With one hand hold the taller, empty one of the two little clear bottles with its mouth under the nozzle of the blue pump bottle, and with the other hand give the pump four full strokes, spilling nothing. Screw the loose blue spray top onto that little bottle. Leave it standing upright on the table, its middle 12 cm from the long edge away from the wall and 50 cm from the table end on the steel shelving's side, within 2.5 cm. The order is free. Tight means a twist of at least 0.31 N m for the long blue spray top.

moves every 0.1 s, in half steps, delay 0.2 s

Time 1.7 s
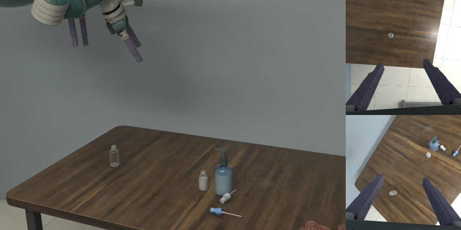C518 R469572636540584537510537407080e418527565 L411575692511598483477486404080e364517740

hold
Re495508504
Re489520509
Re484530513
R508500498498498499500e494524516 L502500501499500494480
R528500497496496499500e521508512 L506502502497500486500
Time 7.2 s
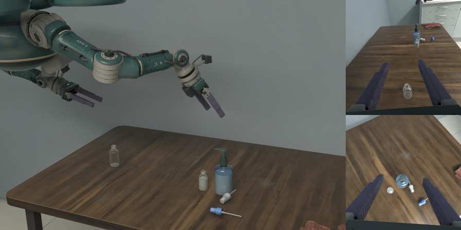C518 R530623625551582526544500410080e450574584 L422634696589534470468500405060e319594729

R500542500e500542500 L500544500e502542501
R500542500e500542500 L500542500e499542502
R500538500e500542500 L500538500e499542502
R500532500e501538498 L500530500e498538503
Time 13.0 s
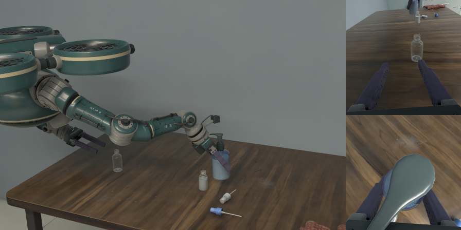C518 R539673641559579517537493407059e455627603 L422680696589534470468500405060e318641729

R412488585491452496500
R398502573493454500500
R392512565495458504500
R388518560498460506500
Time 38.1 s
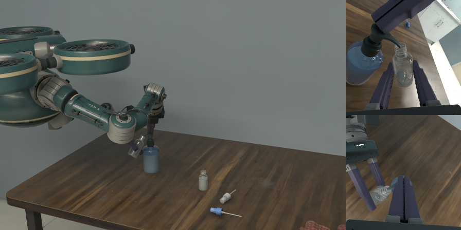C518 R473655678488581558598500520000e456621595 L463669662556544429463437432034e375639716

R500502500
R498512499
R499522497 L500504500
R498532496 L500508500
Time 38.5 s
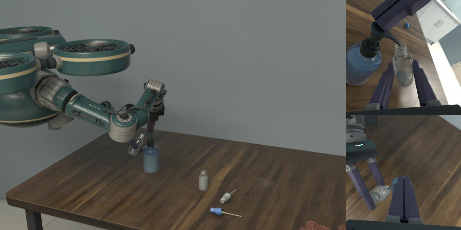C518 R473654678488582557598500520000e456621596 L462668662555544429463437432034e375639717

R496540495 L498510499
R493546496 L497512501
R493548496 L497510501
R495548497 L496508499
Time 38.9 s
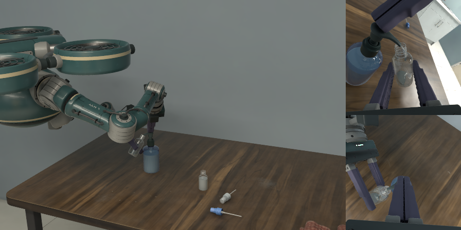C518 R473656678488581558598500520000e455621595 L463670662555544429462437432034e375639716

R496546495 L496506499
hold
hold
L496502499
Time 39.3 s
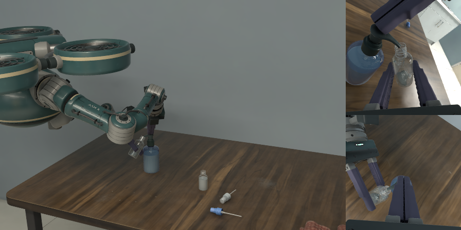C518 R473657678488580559598500520000e455622594 L463671662556544429462437432034e375639716

hold
hold
hold
hold
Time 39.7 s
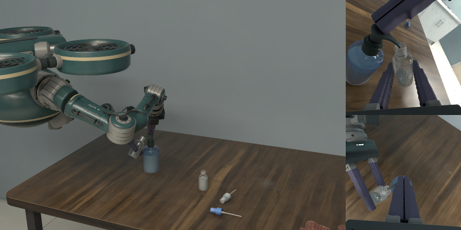C518 R473657678488580559598500520000e455622594 L463671662556544429462437432034e375640716

hold
hold
hold
hold
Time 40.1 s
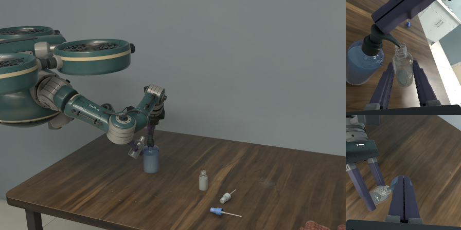C518 R473657678488580559598500520000e455622594 L463671662556544429462437432034e375640716

hold
hold
hold
hold
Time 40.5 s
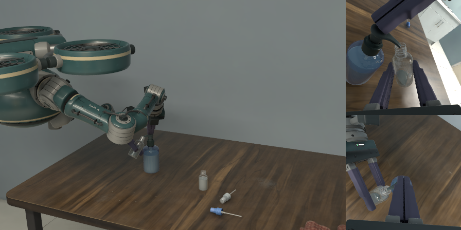C518 R473657678488580559598500520000e455622594 L463671662556544429462437432034e375640716

hold
hold
hold
hold
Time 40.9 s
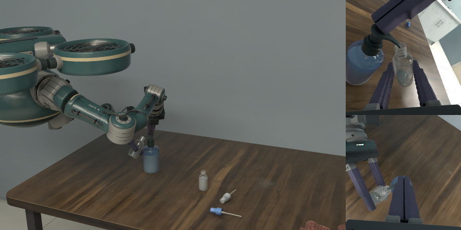C518 R473657678488580559598500520000e455622594 L463671662556544429462437432034e375640716

hold
hold
hold
hold
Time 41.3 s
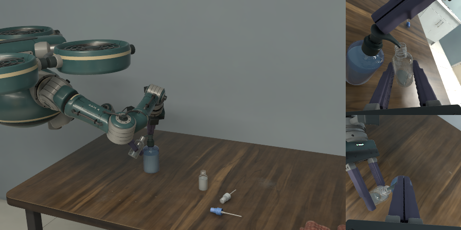C518 R473657678488580559598500520000e455622594 L463671662556544429462437432034e375640716

hold
hold
hold
hold
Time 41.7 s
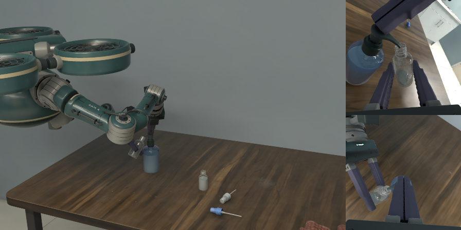C518 R473657678488580559598500520000e455622594 L463671662556544429462437432034e375640716

R497530498 L496498499
R497518498 L496492499
R498506499 L497488501
R498498499 L497486501
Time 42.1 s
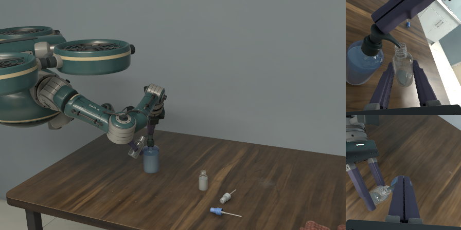C518 R473656678488580558598500520000e455622594 L463670662556544429463437432034e375639716

R498496499
R497492498 L496500499
R500472493 L489516491501500498500
R503452485500494493540 L485530480504500493500
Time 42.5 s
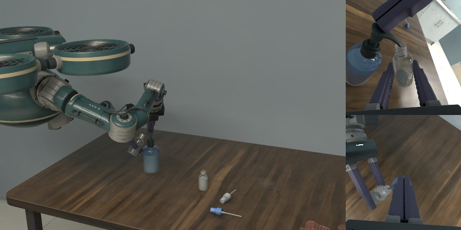C518 R473654678488582556598500520000e456621596 L462668662555544429463437432034e375639717

R502460482505468474540 L488542468518500476500
R500480486508440455540 L495544461535500459500
R498500489507424442540 L503544456545500448500
R497506491508420438540 L504540455545500444500
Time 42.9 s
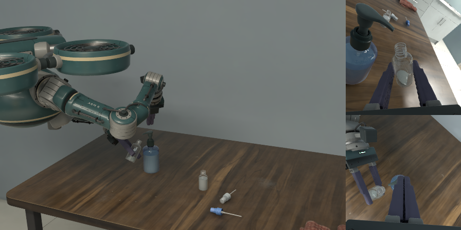C518 R473646675490582556591484539010e457618594 L460675657562544435454453425034e371643715

R496508492508418438540 L505536457540500447500
R496510492507418440540 L502534465533500457500
R497510493506416437540 L502534479522500474500
R497508493505416436534e495488482 L500534493511500488500
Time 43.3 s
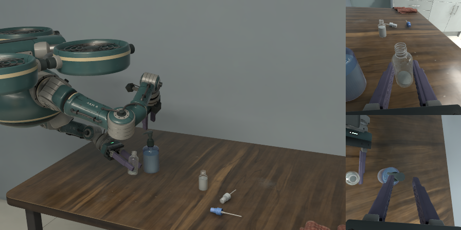C518 R472647673494582556551454573041e456617592 L461682649575537445445489417034e368649708

R497508493504416437500 L500532500
R500508493502418439500 L501528503
R497510493501418438500 L502518501
R497508493499418437500
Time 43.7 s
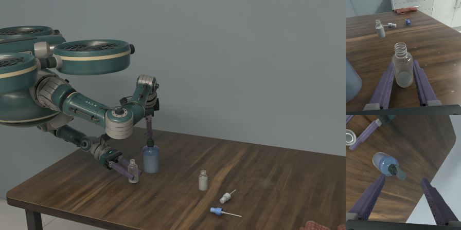C518 R472649672498583556473445579080e454615588 L461689647578534448444500417034e368650703

R496508492499418437500
R497508491498418438500
R496508492498416438500
R497508493496416437500
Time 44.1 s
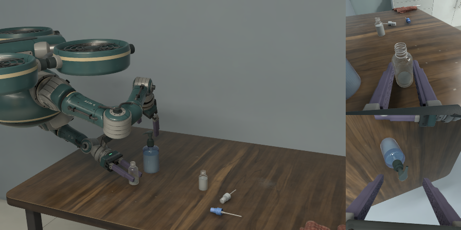C518 R471650670502583556422467553080e454614586 L461690647578534448444500417034e369649703

R497508493495418439500
R497508493494418438500
R497508493494416438500
R497508493492416437500
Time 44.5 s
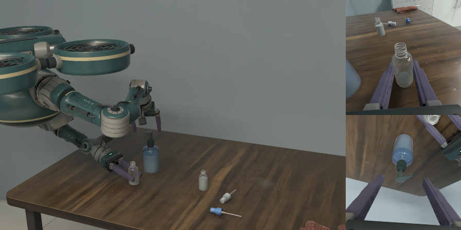C518 R470652669506583555401513492080e452612583 L461690647578534448444500417034e369649703

R497508491491418438500
R497508491491418438500
R496508492488418439500 L499502502502500501500
R497508493488418439500
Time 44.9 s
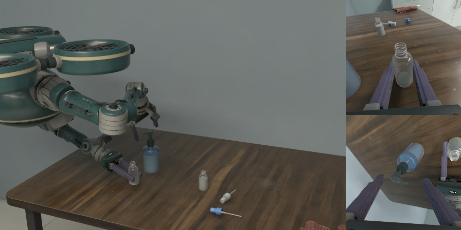C518 R470654667510583555435548441080e451609580 L461690647578534448444500417034e369649703

R497508493487418441500
R498508492485418439500
R497506493485418439500
R496508495484418438500
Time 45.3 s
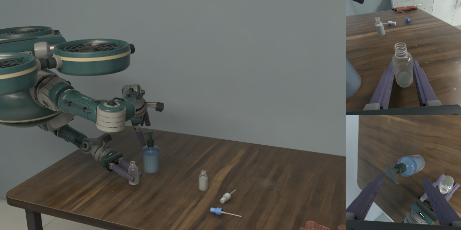C518 R469655666514583555499555417080e450607578 L461690647578534448444500417034e368649703

R497518498482418440500
R499530504482416440500
R504548512483418443500
R507560522484424448500
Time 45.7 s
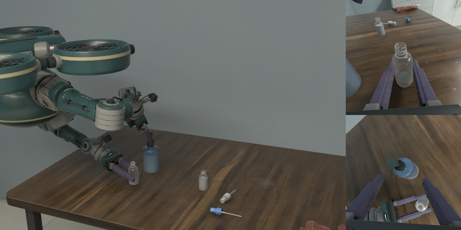C518 R469659665518582554564532430080e450607578 L461690647578534448444500417034e368649703

R507556522486438459500
R505544518490454472500
R503524509494476484500
hold
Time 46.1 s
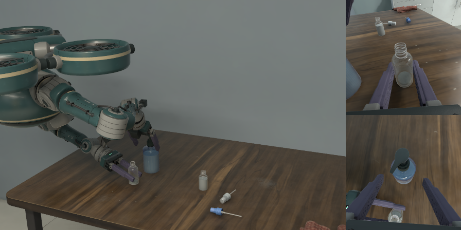C518 R470668669518582554592505462080e451614581 L461690647578534448444500417034e368649703

hold
hold
R501516506
R504532512502500501500
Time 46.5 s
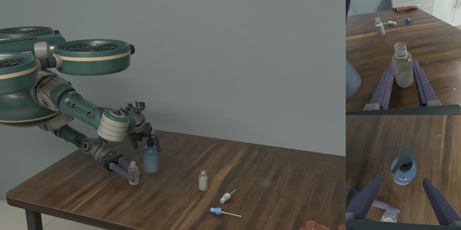C518 R471670670518582554595500468080e451616583 L461690647578534448444500417034e368649703

R508544524
R511544534500500500500
R512544539
R511546534
